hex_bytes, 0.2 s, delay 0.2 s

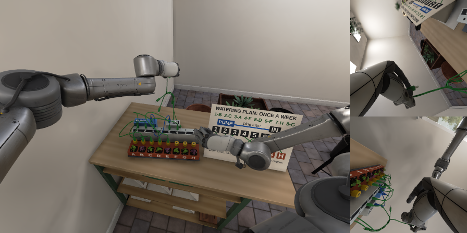R 114 473 428, -35 21 91, -93 -23 -30, 15, tips 15 29 134, 16 73 136, 7 47 80, -11 43 71. L -30 343 713, -12 51 86, -99 0 -13, 0, tips 18 -40 122, 19 -61 123, 7 -49 68, -11 -46 60. Base. Head -19 42. Camera 714, 0 67 74, 100 0 0

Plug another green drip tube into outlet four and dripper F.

800800800800800800DAE8008008008008008008008008008008008008B288F886800800800FFF800800800800800800800800800800800800800800800800800
